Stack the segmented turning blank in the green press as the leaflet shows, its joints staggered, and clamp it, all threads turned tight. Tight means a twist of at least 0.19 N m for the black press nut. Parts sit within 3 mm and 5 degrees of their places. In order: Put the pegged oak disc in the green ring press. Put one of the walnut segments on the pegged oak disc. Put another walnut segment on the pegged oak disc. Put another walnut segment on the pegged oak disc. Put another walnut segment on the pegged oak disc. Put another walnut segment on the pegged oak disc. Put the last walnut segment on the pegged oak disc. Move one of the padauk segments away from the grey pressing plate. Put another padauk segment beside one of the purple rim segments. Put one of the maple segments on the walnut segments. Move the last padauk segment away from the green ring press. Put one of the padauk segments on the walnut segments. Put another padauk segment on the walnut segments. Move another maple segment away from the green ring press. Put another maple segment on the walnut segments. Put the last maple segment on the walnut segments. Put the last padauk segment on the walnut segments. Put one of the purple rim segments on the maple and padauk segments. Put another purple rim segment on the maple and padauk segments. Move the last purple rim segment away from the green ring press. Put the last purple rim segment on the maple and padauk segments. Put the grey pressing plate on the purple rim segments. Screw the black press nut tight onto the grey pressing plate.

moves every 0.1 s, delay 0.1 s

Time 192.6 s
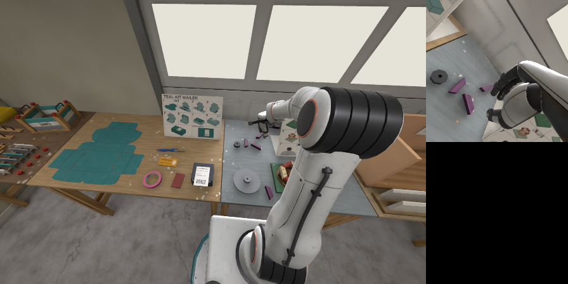C549 R580662409523597498497503600032t521540677i533594678m509593677r486557594l470556584e552539293

R504500513501491501500
R505499515501489501500
R505499518500487501500
R507499522500485502500
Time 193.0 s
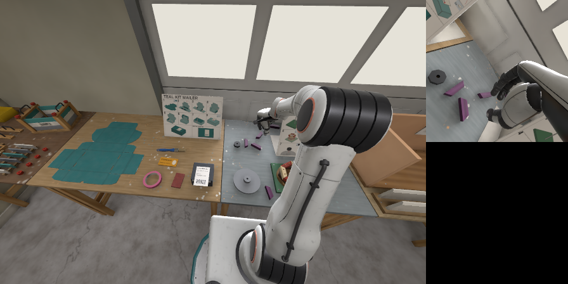C549 R582662416523597501481503598032t521540677i533594678m509593677r486557594l470556584e555542298

R508500526500482502500
R509508530501479501500
R510519534500477501500
R508533527500482502500
